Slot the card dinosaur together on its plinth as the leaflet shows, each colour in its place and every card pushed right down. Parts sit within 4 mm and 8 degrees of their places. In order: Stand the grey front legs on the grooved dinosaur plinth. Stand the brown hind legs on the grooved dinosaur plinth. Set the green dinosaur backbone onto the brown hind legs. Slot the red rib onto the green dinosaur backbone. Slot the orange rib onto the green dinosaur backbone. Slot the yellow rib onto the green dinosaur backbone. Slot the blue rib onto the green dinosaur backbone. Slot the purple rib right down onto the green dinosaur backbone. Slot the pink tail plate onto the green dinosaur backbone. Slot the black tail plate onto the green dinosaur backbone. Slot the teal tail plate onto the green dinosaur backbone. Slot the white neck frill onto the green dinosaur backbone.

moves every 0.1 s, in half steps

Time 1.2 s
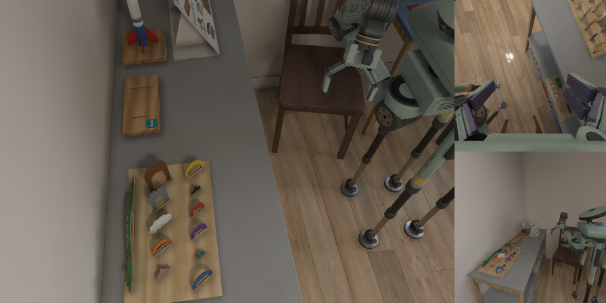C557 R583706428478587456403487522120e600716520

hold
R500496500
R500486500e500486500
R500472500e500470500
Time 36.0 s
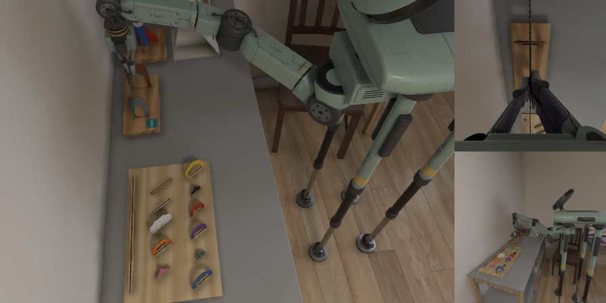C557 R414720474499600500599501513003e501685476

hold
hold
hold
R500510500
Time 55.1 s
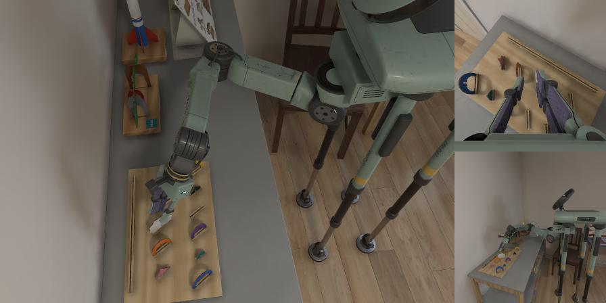C557 R451733347460585467436499577024e487698455

R518524448498492500500
R506520477
R502520494
R500514500
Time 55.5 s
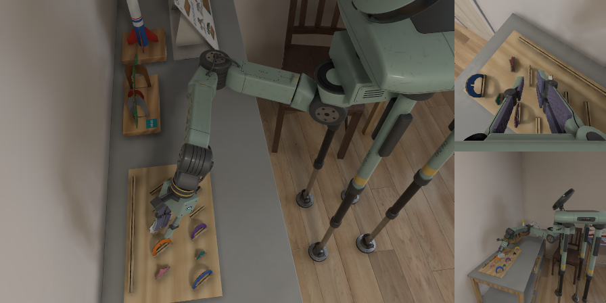C557 R453738340461585465434500575024e486700450

R500510500
hold
hold
hold
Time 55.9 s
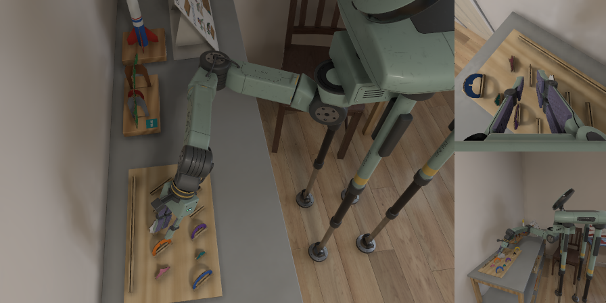C557 R453739340461585465434500575024e486701450

R500512500
R500528500
R500546500
R500558500
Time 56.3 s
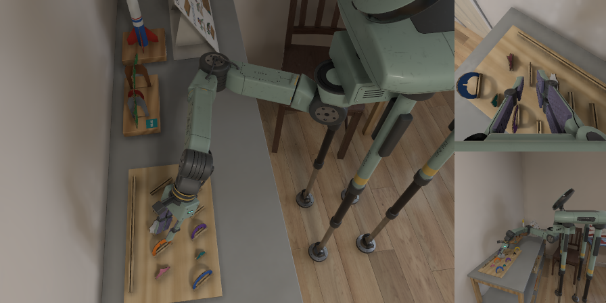C557 R453745340461585465434500575024e485704451

R500562502
R500554500
R500538500
R502526500
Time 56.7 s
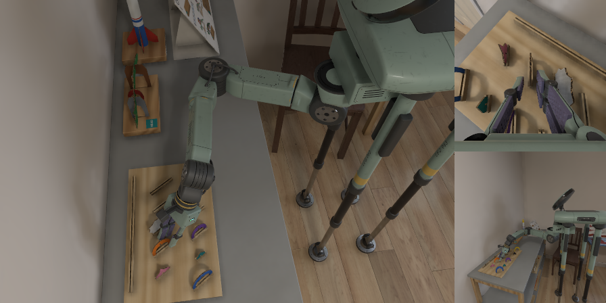C557 R453756340461585465434500575024e485710451

hold
R500504500
hold
R500500500500500500476
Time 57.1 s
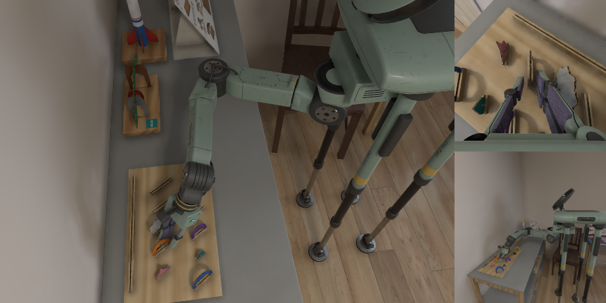C557 R453758340461585465434500575024e485710451

hold
hold
hold
hold
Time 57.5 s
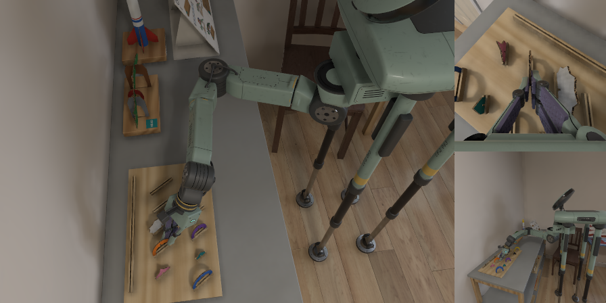C557 R453758340461585465434500575003e485710451

hold
hold
hold
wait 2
R500488500
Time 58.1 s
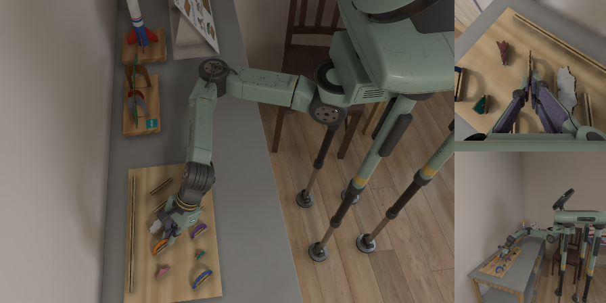C557 R453758340461585465434500575002e485710451

R500472500
R500450500
R498436504
R498432520
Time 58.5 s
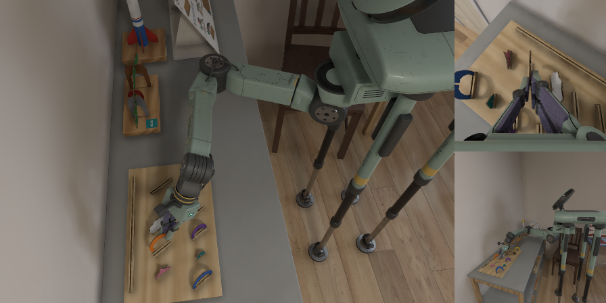C557 R453746341461585465434500575002e485706451

R493434541502504500500
R489436563502508500500
R486436577500510498500
R483436586500514498500
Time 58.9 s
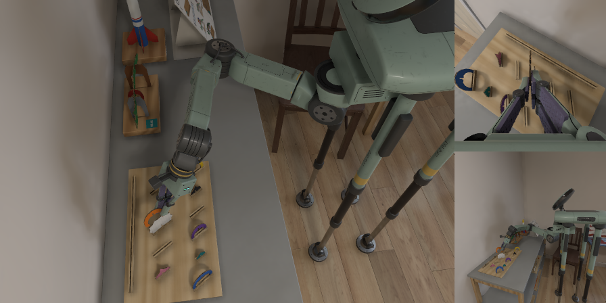C557 R451732355459585468438500579002e489699461

R477438588500520498500
R473448588502526500500
R467458595502528500500
R468470599500526500500
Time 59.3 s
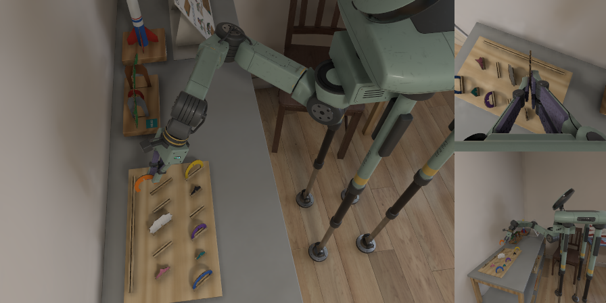C557 R445722375454585476454500589002e496693472

R468478603500524500500e535502557
R470484603500518500500
R470486603502516500500
R472488603502514500500
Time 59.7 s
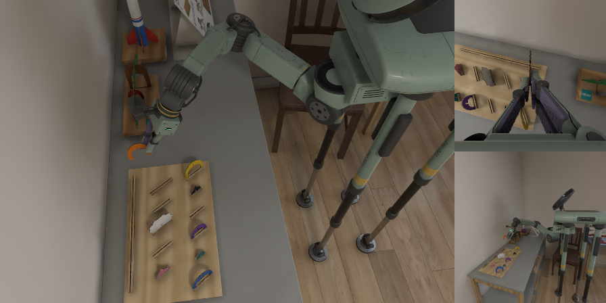C557 R439718397451585482466500594002e504694484

R474488606500514500500
R474488606500512500500
R474490606500512500500
R474492606500512500500
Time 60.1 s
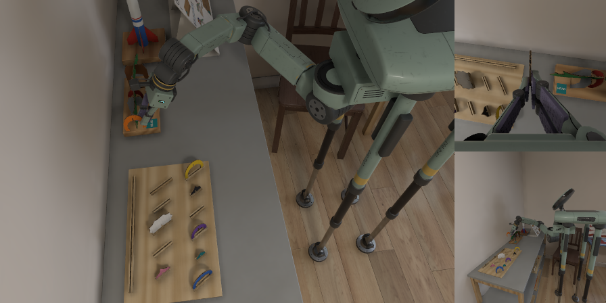C557 R433716420450585486475501597002e513696495

R474492606500510500500
R476492604502508500500e535516531
R476492606502508502500
R476494604500508502500
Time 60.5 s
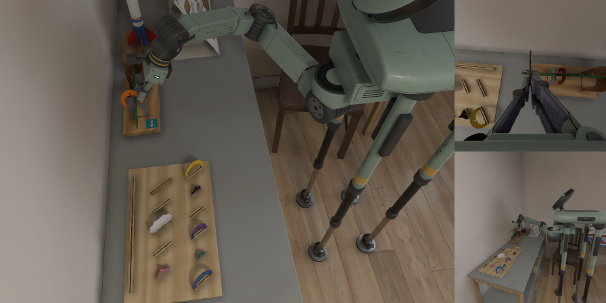C557 R428714442449585490480500598002e521699502

R476494606500510500500
R478496604500508500500
R480498598500506500500
R484502578500506502500
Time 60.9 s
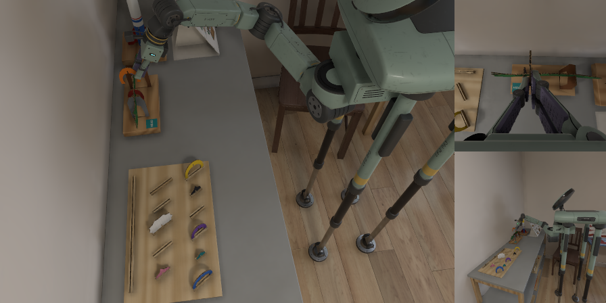C557 R424713464449585491485501599002e527701506

R490506549
R496512524
R499516508
R500516500
